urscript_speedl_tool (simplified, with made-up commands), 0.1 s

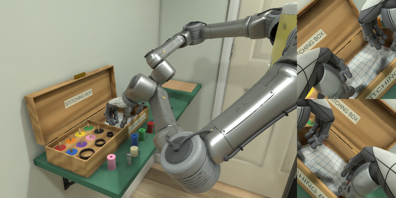R -54 445 911, -10 99 2, -97 -11 23, 19, tips 16 33 134, 25 68 135, 7 68 135, -11 69 131. L -110 444 789, -9 99 6, 79 11 -60, 19, tips 16 -33 134, 25 -68 135, 7 -68 135, -11 -68 131. Base. Camera 498, 1 39 92, 100 -3 0

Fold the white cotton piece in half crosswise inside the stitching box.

right: speedl(in_tool([-0.006, 0.020, -0.075, 0.00, 0.00, 0.00]), a=5)
right: rq_move(203)
right: set_thumb([0.000, 0.000, 0.000])
right: set_index([0.000, 0.000, 0.000])
right: set_middle([0.000, 0.000, 0.000])
right: set_ring([0.000, 0.000, 0.000])
left: speedl(in_tool([-0.002, -0.011, -0.076, 0.00, 0.00, 0.00]), a=5)
left: rq_move(203)
left: set_thumb([0.000, 0.000, 0.000])
left: set_index([0.000, 0.000, 0.000])
left: set_middle([0.000, 0.000, 0.000])
left: set_ring([0.000, 0.000, 0.000])
set_base([0.000, 0.000, 0.00])
